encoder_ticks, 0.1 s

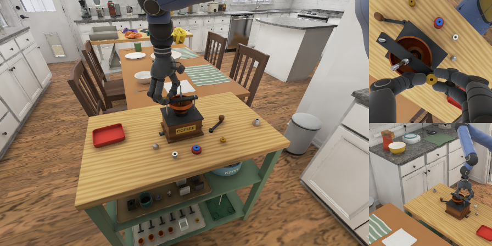R joints 127 13 -116 97 -70 34 30, 746 41 173, -1 0 -100, -79 61 1, 12, tips 0 -19 158, 15 16 159, -15 15 159. Torso joints 497. Base. Head -3 38. Camera 143 -7 526, 79 -3 -62, -4 -100 0
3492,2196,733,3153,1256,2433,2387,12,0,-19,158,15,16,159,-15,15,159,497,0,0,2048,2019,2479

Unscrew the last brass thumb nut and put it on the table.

3517,2183,697,3157,1297,2452,2122,0,0,-2,149,15,2,153,-15,2,153,498,0,0,2048,2021,2479
